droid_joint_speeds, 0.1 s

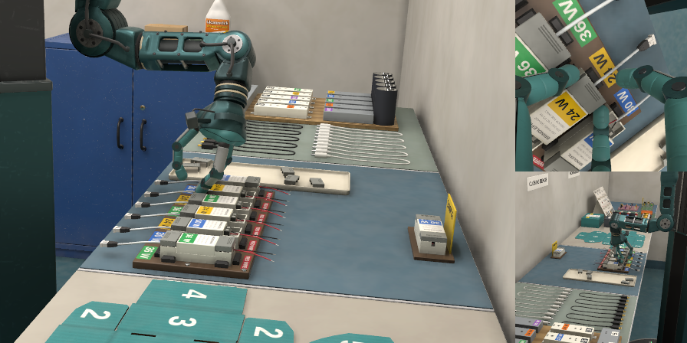R joints 42 -10 103 -34 -89 -132, 177 -176 53, -30 22 -93, 15 97 18, 44, tips 0 -33 152, 22 13 150, -28 16 152. Torso joints 828. Base. Camera -401 -1351 462, 49 82 -28, 86 -50 5

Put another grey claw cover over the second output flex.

[0.00, 0.00, 0.00, 0.00, 0.00, 0.00, 0.65, 0.000, -0.012, 0.004, 0.000, 0.000, 0.000, 0.000, 0.000, 0.000, 0.000, 0.000, 0.000, 0.00]
